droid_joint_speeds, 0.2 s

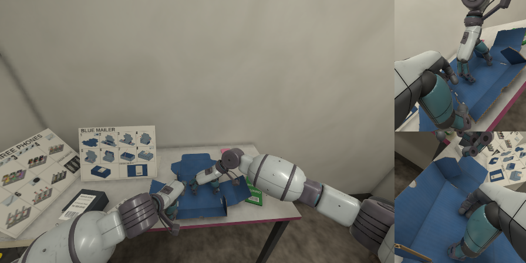R joints 74 39 -69 94 84 -58 -46, 679 -46 23, 8 1 -100, 4 100 1, 77, tips 21 8 153, 30 106 155, 6 105 154. L joints 46 46 -51 135 14 -70 49, 562 70 106, 24 -9 -97, -91 33 -26, 32, tips 23 -22 137, 24 -94 139, 8 -54 93. Torso joints 502. Base. Head -1 31. Camera 185 -2 675, 86 -1 -51, -1 -100 0

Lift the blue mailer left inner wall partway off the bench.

[0.00, 0.00, 0.00, 0.00, 0.00, 0.00, 0.00, 0.31, 0.004, 0.009, -0.002, 0.000, 0.000, 0.000, 0.000, 0.000, 0.000, -0.23, -0.39, -0.06, 0.06, -0.78, -0.67, 0.46, 0.73, 0.000, 0.000, 0.000, 0.000, 0.000, 0.000, 0.000, 0.000, 0.000, 0.000, 0.000, 0.000, 0.00, 0.00, 0.00]
